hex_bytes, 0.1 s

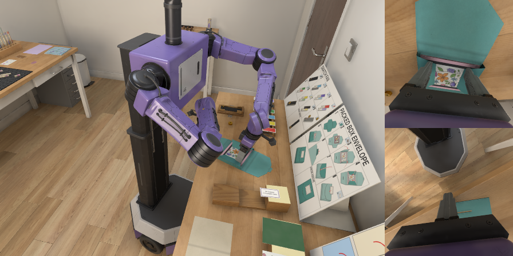R 73 801 908, 0 100 0, 56 0 83, 0. L 256 789 824, -14 99 10, -56 0 -83, 78. Base. Camera 813, 2 62 79, 100 -3 0

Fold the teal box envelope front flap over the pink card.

7FE8047F7800800800F4A8077F67FF7F68018011B8800800800
